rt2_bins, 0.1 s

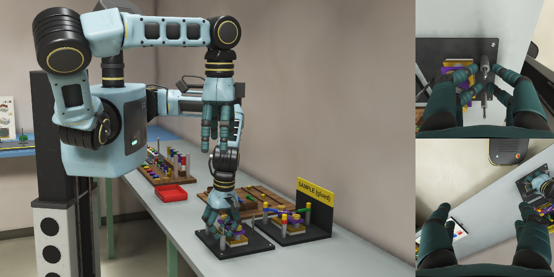R 390 -272 381, 0 0 -100, 0 100 0, 112, tips 19 -66 131, 19 66 131, -19 66 131, -19 -66 131. L 362 -9 59, -7 7 -100, -85 -53 2, 20, tips 19 18 132, 19 -18 131, -19 -11 129, -19 11 129. Base. Camera 509 -1156 566, -16 97 -20, 99 16 1

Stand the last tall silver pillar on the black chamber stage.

0 128 128 128 128 128 128 0 128 128 128 128 128 128 128 128 128 128 128 128 127 133 141 128 128 128 211 128 127 128 128 129 128 128 126 129 128 130 129 128 128 128
